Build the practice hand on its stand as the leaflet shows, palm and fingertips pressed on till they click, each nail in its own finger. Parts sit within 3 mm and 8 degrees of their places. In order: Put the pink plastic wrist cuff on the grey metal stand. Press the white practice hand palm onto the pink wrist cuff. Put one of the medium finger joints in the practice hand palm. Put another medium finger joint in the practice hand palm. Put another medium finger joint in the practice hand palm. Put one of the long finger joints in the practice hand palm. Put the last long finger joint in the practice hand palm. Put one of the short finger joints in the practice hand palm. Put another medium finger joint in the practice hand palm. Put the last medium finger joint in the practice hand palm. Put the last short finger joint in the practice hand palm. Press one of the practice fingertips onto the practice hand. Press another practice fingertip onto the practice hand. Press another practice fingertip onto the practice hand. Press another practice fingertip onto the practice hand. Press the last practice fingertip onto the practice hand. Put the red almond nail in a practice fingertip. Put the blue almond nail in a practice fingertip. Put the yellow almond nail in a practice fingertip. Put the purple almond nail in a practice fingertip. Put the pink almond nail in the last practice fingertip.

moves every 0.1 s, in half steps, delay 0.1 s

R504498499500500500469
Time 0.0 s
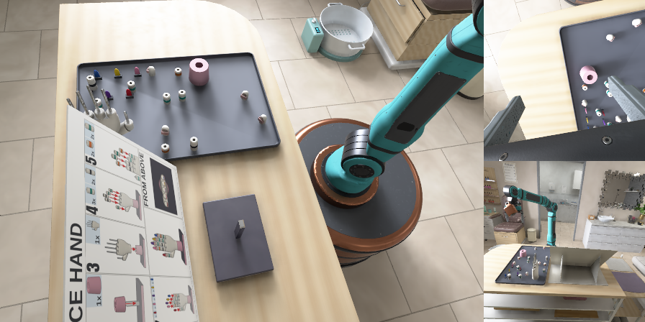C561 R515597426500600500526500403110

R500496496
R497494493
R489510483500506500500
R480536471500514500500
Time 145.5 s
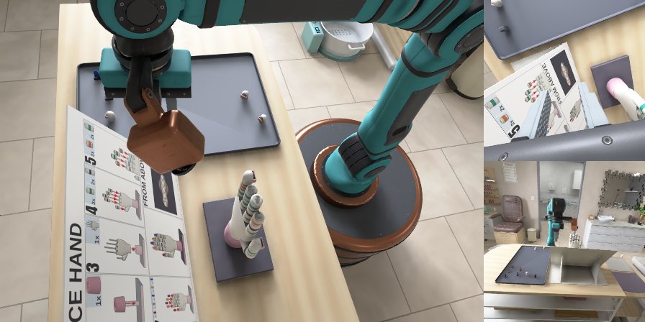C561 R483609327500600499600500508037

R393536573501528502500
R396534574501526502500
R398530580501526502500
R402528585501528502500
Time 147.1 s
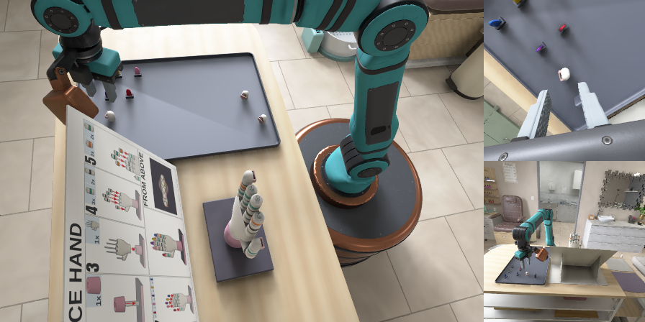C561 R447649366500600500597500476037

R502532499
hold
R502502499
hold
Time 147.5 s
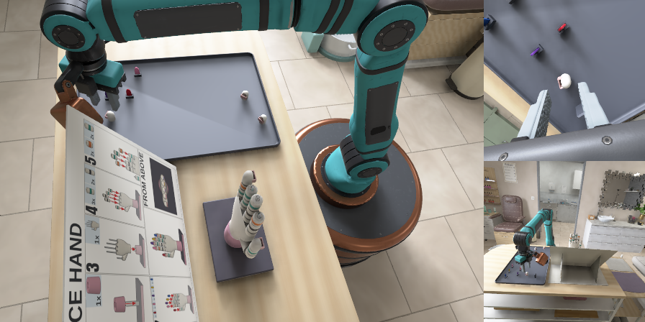C561 R447655366500600500597500476037

hold
hold
hold
R503496497
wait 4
R502520499
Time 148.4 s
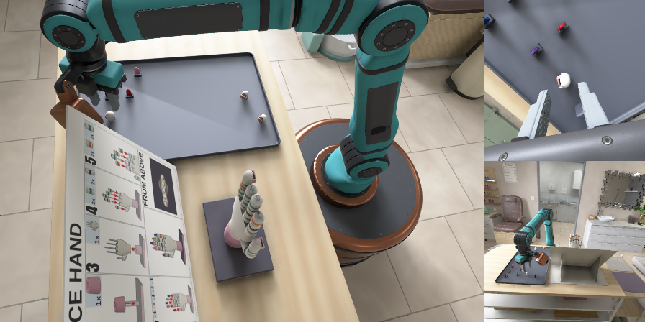C561 R447655365500600500597500476037

R502540499
R502556499
R502554499
R502540499
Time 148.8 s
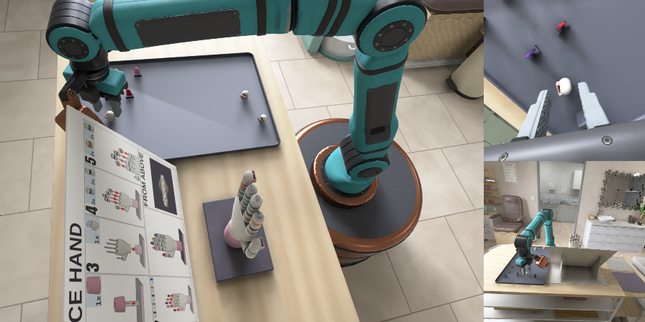C561 R447662365500600500597500476037

R502526499
hold
hold
hold
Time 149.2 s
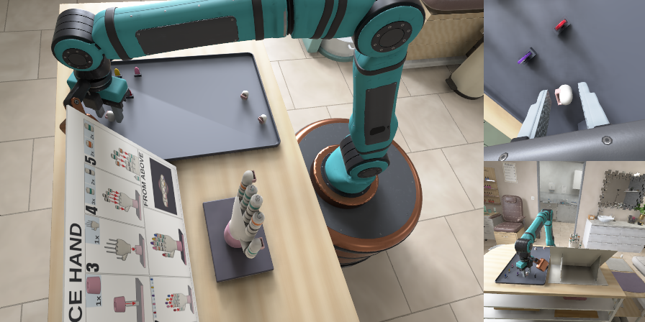C561 R447667365500600500597500476037

R502498499500500500473
hold
hold
hold
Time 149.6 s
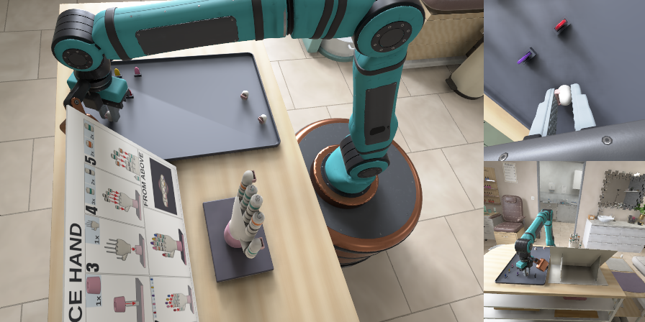C561 R447667365500600500597500476019

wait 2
R502494499
R504478499
R506454498500502500500
R514418492500508500500
R523392487500516500500
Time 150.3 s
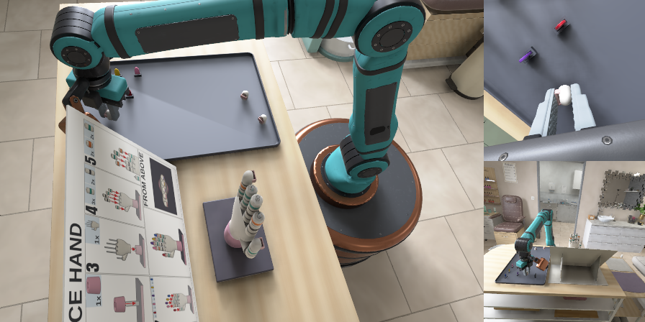C561 R447664365500600500597500476019

R541380478500538500500
R555382470500560500500
R569396463500578500500
R580408457500584500500
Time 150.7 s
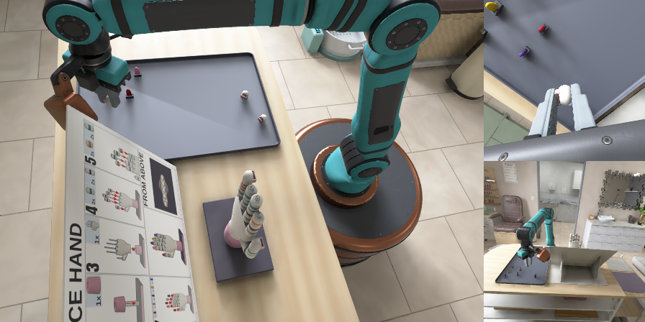C561 R454643361500600500588500453019

R588422451500588500500
R593432447500588500500
R598438443500586500500
R598444441500586500500
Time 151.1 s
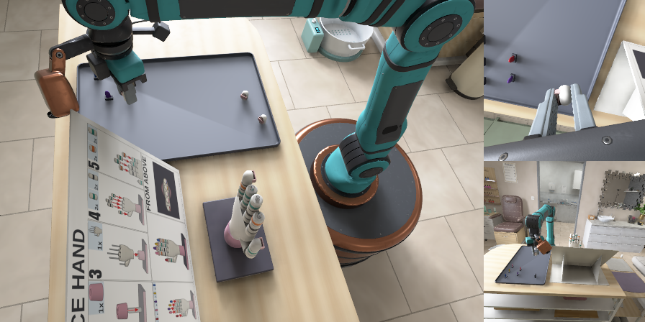C561 R467632355500600500558500419019

R596446438500586500500
R595448434500588500500
R593446428500588500500
R590448427499588498500
